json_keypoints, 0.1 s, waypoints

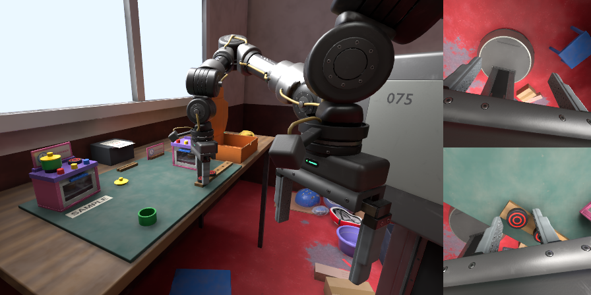R 287 -482 833, 0 0 -100, -10 -100 0, 50. L 314 -38 931, 0 0 -100, 0 -100 0, 110. Camera 537 125 1122, -44 -85 -28, -89 46 2
{"right": {"points": [287.3, -482.8, 953.4, 290.7, -447.6, 833.5, 283.9, -517.3, 833.3]}, "left": {"points": [314.4, -38.5, 1050.9, 314.4, -103.5, 930.9, 314.3, 26.5, 930.9]}}

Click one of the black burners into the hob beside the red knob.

{"right": {"points": [287.4, -483.2, 952.9, 289.7, -459.0, 833.0, 285.0, -506.8, 832.8]}, "left": {"points": [314.3, -38.6, 1050.3, 314.8, -103.6, 930.3, 313.7, 26.4, 930.4]}}
